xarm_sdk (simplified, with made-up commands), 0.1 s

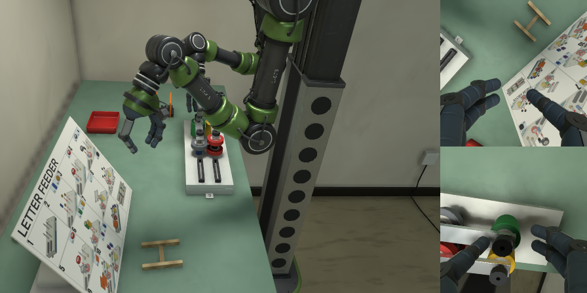R 253 -80 135, 0 -1 -100, 26 -97 1, 55, tips 0 -41 146, 12 31 147, -12 31 147. L 401 318 258, 0 0 -100, 75 67 0, 34, tips 0 26 146, 12 -25 146, -12 -25 147. Base. Camera 314 1087 773, -12 -82 -55, -99 8 9
right.set_servo_cartesian([253.2, -80.3, 135.3, 179.7, 0.0, 14.9])
right.set_gripper_position(371)
right.move_thumb(0.0, -41.1, 145.6)
right.move_index(11.5, 31.0, 146.7)
right.move_middle(-11.5, 30.9, 146.8)
left.set_servo_cartesian([400.8, 317.6, 257.7, 179.9, 0.2, 131.8])
left.set_gripper_position(229)
left.move_thumb(0.0, 25.8, 145.6)
left.move_index(11.5, -25.1, 146.4)
left.move_middle(-11.5, -25.4, 146.7)
base.move(0.0, 0.0, 0.0)

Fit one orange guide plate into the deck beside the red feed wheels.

right.set_servo_cartesian([246.5, -70.5, 135.5, 179.9, 0.1, 24.7])
right.set_gripper_position(339)
right.move_thumb(0.0, -36.4, 145.3)
right.move_index(11.5, 27.6, 146.2)
right.move_middle(-11.5, 27.5, 146.3)
left.set_servo_cartesian([401.0, 318.0, 257.5, 179.9, 0.2, 131.8])
left.set_gripper_position(227)
left.move_index(11.5, -25.6, 146.1)
left.move_middle(-11.5, -25.5, 146.7)
